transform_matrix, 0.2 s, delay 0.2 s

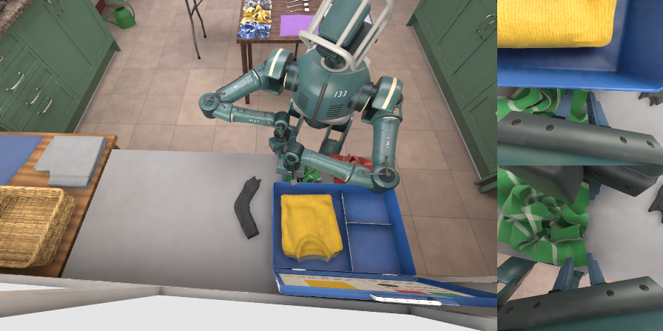R 285 -72 805, 17 18 -97, 73 -68 0, 25. L 387 -7 803, 10 2 -99, 21 -98 0, 26. Base. Camera 804 50 1725, -39 -24 -89, -43 90 -5
right matrix: 0.662 0.730 0.170 0.285 0.708 -0.683 0.180 -0.072 0.247 0.001 -0.969 0.805; gripper: 0.025
left matrix: 0.972 0.213 0.103 0.387 0.212 -0.977 0.023 -0.007 0.106 -0.001 -0.994 0.803; gripper: 0.026
base: 0.000 0.000 0.000

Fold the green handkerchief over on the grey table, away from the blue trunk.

right matrix: 0.662 0.730 0.170 0.285 0.708 -0.683 0.179 -0.072 0.247 0.001 -0.969 0.803
left matrix: 0.971 0.213 0.104 0.388 0.212 -0.977 0.022 -0.008 0.107 0.001 -0.994 0.800
